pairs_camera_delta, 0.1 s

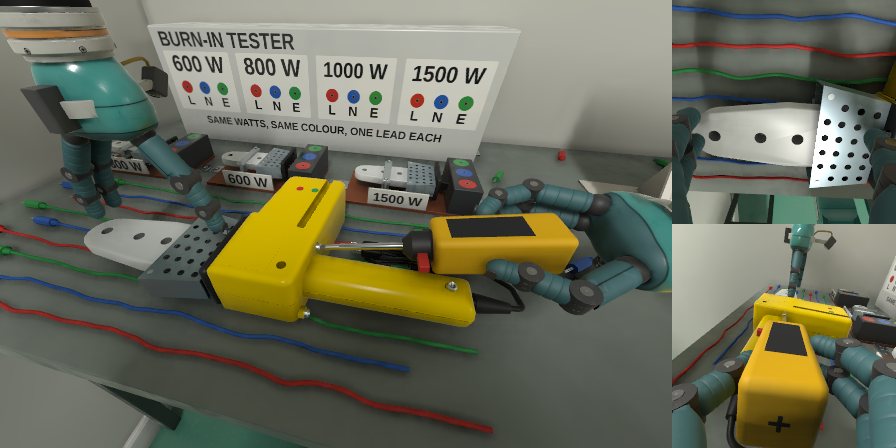R 146 16 237, -98 4 18, 9 -77 63, 36, tips 0 -28 145, 12 27 145, -12 23 146. L -203 -16 292, -1 77 64, 97 15 -17, 126, tips 0 75 145, 12 -74 147, -12 -74 146. Base. Head 14 40. Camera 246, 0 -77 -64

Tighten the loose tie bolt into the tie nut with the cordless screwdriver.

R: position x=-3 y=+0 z=+0 rotation rx=+0.0 ry=-0.1 rz=+0.2 grip=-14 thumb thumb_x=+0 thumb_y=+40 thumb_z=-20 index index_x=+0 index_y=-35 index_z=-15 middle middle_x=+0 middle_y=-32 middle_z=-15 | L: position x=+3 y=+1 z=-2 rotation rx=-0.1 ry=+0.6 rz=-0.1 thumb thumb_x=+0 thumb_y=+9 thumb_z=-5 index index_x=+0 index_y=+0 index_z=+1 middle middle_x=+0 middle_y=+1 middle_z=+1 | base forward=+0 left=+0 turn_left=+0.0
